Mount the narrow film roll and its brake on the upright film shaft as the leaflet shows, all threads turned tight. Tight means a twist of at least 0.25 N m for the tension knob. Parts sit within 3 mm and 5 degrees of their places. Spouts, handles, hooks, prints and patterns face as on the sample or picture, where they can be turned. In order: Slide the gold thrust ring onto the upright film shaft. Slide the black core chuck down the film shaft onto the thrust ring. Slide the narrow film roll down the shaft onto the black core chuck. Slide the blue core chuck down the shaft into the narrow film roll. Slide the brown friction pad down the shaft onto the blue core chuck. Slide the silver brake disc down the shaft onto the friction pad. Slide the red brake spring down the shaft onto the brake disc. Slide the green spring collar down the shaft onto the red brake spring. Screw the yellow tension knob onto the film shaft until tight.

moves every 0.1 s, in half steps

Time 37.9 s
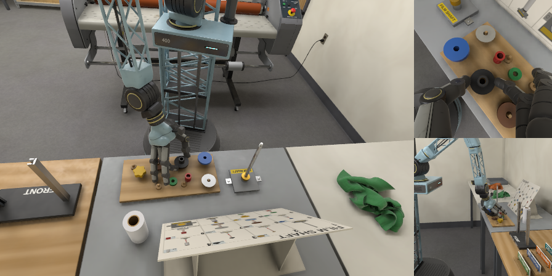C549 R498666363546583470446500416049t500462676i530607670m500534678r470610668e452498413

R500472502i500492505r500492505
R502462500i500492505r500492505
R512450498i500494503r500492505
R526438495r500491504
R548428490500502500500
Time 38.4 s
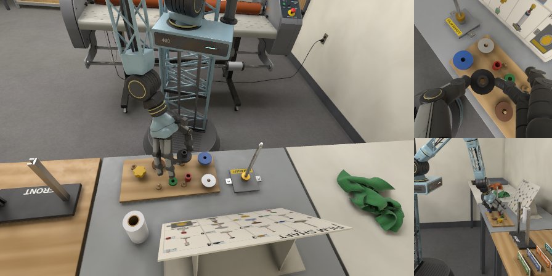C549 R501654363547583470446500416049t500462676i530598675m500534678r470598675e455489420

R568422488500504500500i500498501r500495502
R578418485500504500500
R580416485500504500500
R580414485
R580416485500504500500
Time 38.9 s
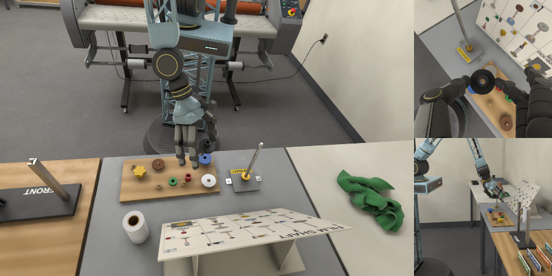C549 R521632359545583469443500418049t500462676i530596676m500534678r470595676e470474431

R581418483500504500500
R583420483500504500500
R583422483500504500500
R586426485500504498500
R584440485500504498500
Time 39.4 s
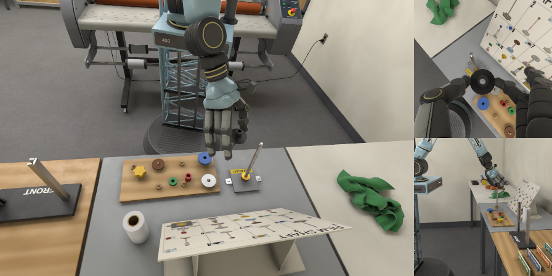C549 R543612355544583467440500420049t500462676i530596676m500534678r470595676e488464444

R578456485
R570478486500502500500
R562498488498502500500
R544514492498502500500
R526518495
